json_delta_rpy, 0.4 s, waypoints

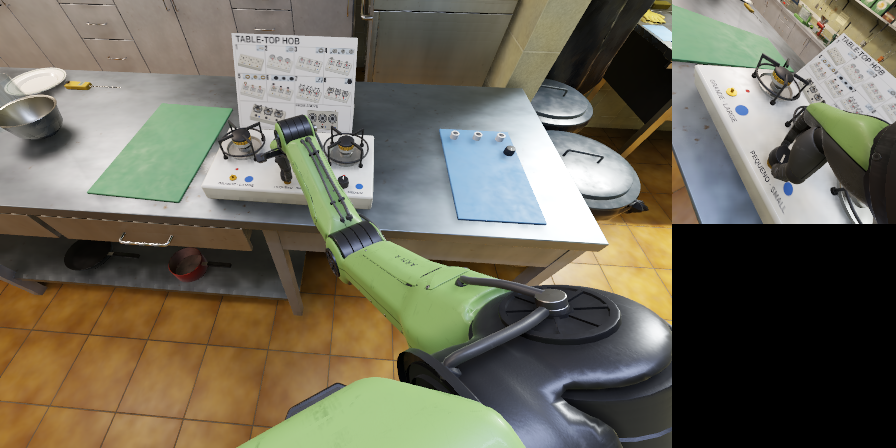R 707 -159 99, 0 0 -100, 100 -1 0, 16, tips 15 24 124, 15 67 125, 7 45 63, -10 43 55. Base. Head -26 54. Camera 115 -32 672, 52 -25 -81, -44 -90 0

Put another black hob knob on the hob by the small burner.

{"arm": {"position": {"x": 0.1, "y": -0.2, "z": -8.7}, "rotation": {"roll": -0.1, "pitch": 0.0, "yaw": 0.0}, "grip": 0.01, "thumb": {"thumb_x": 2.3, "thumb_y": 21.3, "thumb_z": -5.8}, "index": {"index_x": 4.0, "index_y": -19.9, "index_z": -6.0}, "ring": {"ring_x": 0.0, "ring_y": 0.0, "ring_z": -0.1}}, "head": {"pan": 0.1, "tilt": 0.0}}
